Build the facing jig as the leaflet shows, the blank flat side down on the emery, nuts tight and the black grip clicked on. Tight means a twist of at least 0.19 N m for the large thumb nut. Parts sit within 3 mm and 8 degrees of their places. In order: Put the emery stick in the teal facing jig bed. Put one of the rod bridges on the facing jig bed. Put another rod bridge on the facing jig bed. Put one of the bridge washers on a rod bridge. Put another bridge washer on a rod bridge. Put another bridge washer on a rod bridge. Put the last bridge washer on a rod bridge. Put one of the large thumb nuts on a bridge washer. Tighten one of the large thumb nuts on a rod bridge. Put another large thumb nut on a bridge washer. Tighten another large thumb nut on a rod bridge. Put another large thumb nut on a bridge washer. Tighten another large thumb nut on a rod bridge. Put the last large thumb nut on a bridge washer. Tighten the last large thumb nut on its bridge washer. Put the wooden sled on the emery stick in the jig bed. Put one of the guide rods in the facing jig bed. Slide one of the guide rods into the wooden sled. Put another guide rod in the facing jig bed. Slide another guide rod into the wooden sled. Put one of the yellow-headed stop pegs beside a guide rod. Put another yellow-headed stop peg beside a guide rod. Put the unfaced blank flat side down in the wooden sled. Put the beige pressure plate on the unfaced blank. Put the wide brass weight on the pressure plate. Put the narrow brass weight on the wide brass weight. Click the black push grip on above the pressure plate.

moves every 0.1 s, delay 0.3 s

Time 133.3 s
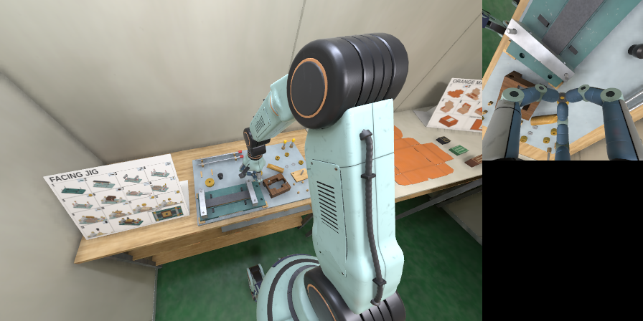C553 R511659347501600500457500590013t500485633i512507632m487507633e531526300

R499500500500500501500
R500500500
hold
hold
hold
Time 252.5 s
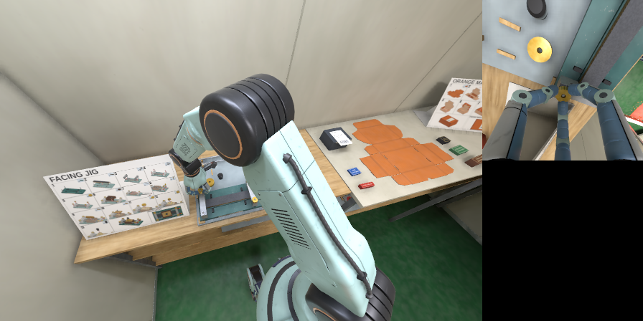C553 R455662332500600500495500400019t500484646i516509645m485509646e503537295

R499501501500553500500
R499501501500552500500
R499501501500552500500
R499501501500552500500
R499501501500552500500
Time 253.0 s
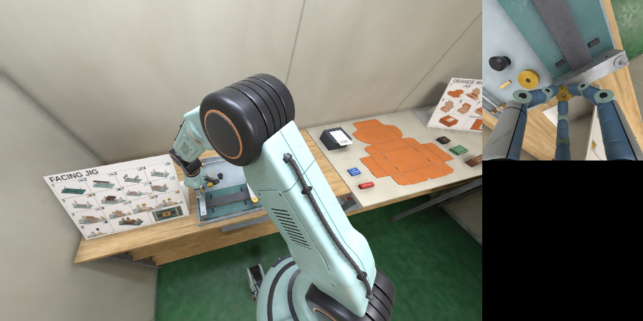C553 R455662332500600500410500455019t500484646i517509646m485509646e503537295

R499501501500552501500
R499501501500552501500
R499501501499552501500m509493495
R499501501499552500500
R499501502500552500500
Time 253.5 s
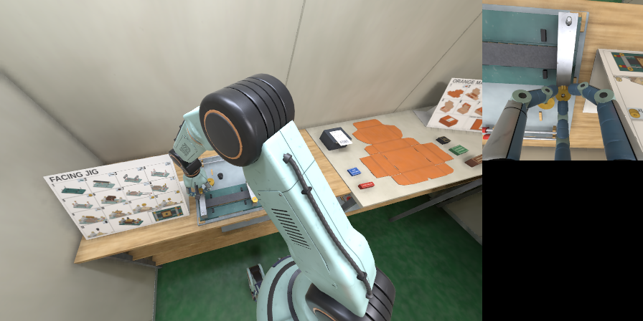C553 R455662332500600500408500540019t500484646i517509646m485509646e503537295

R499501502500552500500
R499501501500551501500
R500501502500552500500
R500501502500552500500
R500501501500549500500
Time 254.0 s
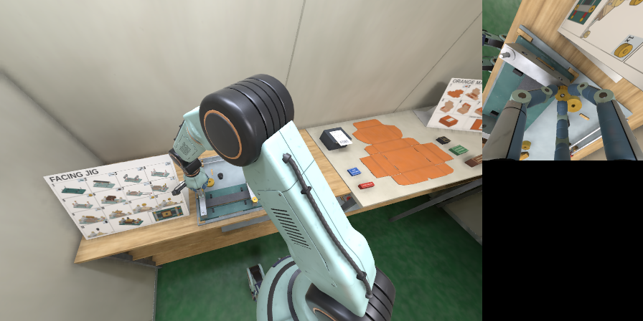C553 R455662332500600500480500598019t500483647i516508645m485508646e503537295

R500501501500531500500
hold
hold
hold
R500501501501499500500t500505498i495499498m505497498
